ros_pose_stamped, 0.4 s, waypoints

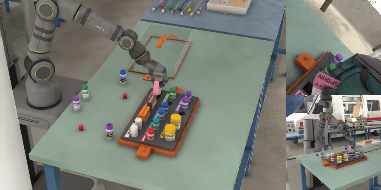R 521 105 86, 3 4 -100, 100 3 3, 15, tips 12 25 104, 17 53 105, 3 54 105. Camera 1003 -1361 1120, -29 77 -58, 94 34 -1
pose: {position: {x: 0.5209, y: 0.1052, z: 0.0860}, orientation: {x: -0.695, y: -0.719, z: -0.026, w: 0.004}}
gripper: {position: 0.0153}
thumb: {thumb_x: 0.0119, thumb_y: 0.0253, thumb_z: 0.1044}
index: {index_x: 0.0170, index_y: 0.0529, index_z: 0.1048}
middle: {middle_x: 0.0031, middle_y: 0.0535, middle_z: 0.1053}

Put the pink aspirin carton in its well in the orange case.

pose: {position: {x: 0.5199, y: 0.1032, z: 0.0830}, orientation: {x: -0.691, y: -0.702, z: -0.130, w: 0.111}}
gripper: {position: 0.0003}
thumb: {thumb_x: 0.0139, thumb_y: 0.0367, thumb_z: 0.1009}
index: {index_x: 0.0175, index_y: 0.0457, index_z: 0.1022}
middle: {middle_x: 0.0035, middle_y: 0.0490, middle_z: 0.1032}
